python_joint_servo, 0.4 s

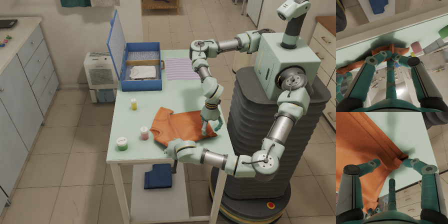R joints 88 -6 -100 97 -122 96 139, 373 126 894, -1 0 -100, -44 90 0, 59, tips 0 -38 147, 33 19 147, -33 19 147. L joints 55 55 -58 84 -91 71 15, 565 253 900, 22 -69 -69, 94 35 -5, 2, tips 0 7 147, 11 -3 149, -4 -7 148. Torso joints 376. Base. Camera 601 1084 1855, -2 -75 -66, -100 3 -1
right.servo_j([1.542, -0.113, -1.754, 1.692, -2.133, 1.676, 2.422])
right.gripper.move(0.059)
right.move_thumb(0.000, -0.038, 0.147)
right.move_index(0.033, 0.019, 0.147)
right.move_middle(-0.033, 0.019, 0.147)
left.servo_j([0.954, 0.963, -1.015, 1.472, -1.585, 1.246, 0.256])
left.gripper.move(0.002)
left.move_thumb(0.000, 0.007, 0.147)
left.move_index(0.011, -0.003, 0.149)
left.move_middle(-0.004, -0.007, 0.148)
torso.move(0.376)
base.move(0.000, 0.000, 0.000)

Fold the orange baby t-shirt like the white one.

right.servo_j([1.543, -0.117, -1.754, 1.693, -2.135, 1.677, 2.427])
right.move_thumb(0.000, -0.038, 0.146)
left.servo_j([0.814, 0.994, -0.890, 1.384, -1.356, 1.230, 0.002])
left.gripper.move(0.050)
left.move_thumb(0.000, -0.024, 0.124)
left.move_index(-0.030, 0.017, 0.109)
left.move_middle(0.033, 0.018, 0.108)
